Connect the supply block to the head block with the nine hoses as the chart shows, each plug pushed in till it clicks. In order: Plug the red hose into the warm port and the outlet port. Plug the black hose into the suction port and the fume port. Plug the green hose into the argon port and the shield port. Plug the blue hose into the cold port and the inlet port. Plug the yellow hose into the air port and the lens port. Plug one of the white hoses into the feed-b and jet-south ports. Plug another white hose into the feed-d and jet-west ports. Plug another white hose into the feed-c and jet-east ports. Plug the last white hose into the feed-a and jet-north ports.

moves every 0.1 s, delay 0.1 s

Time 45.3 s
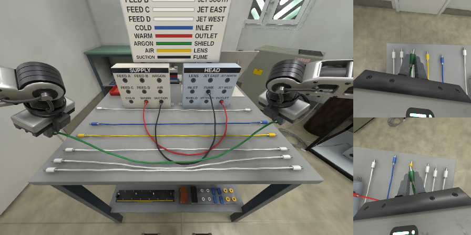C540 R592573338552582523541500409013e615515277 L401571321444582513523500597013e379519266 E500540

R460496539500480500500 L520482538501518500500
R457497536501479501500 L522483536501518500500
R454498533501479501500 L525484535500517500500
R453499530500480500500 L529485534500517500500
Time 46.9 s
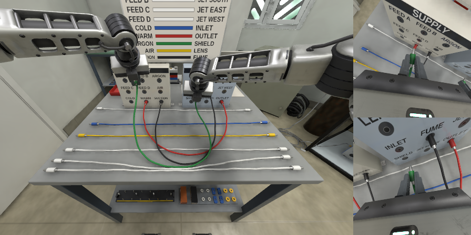C540 R523579378507582557599500488013e577518306 L461555374486582555597500525013e412508298 E500540

R498525514500492500500 L538511524501515500500
R499524516500494500500 L528512523501511499500
R500519516500496500500 L516512518
R499513512 L507509513
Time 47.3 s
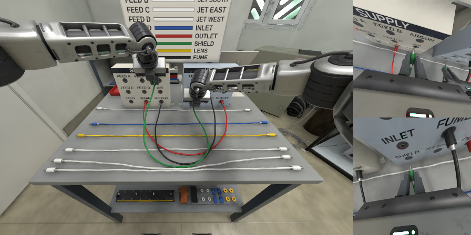C540 R522589384500582557600500499013e575525308 L477559384499582557600500502013e424513304 E500540

R499506506 L502505507
R500502502
hold
hold
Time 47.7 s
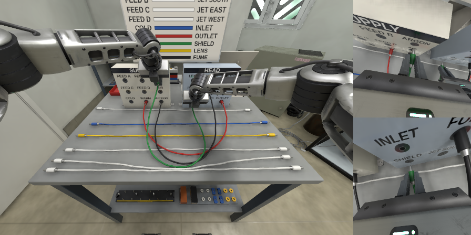C540 R521593387499582557600500501013e573528308 L479562387500582558600499501013e427515306 E500540

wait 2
R500499502 L500500502
R500499505 L500500505
R499500507 L500500508
R499501509 L500500509
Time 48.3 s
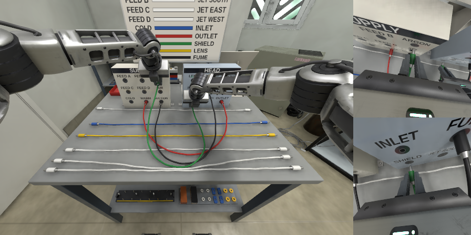C540 R521592388499582557600500501013e572528309 L479562388500582557600500501013e428515306 E500540

R500500511 L500500511
R500500512 L500500513
R500500514501500500500 L500499516501501501500
R500500517502500500500 L500499517
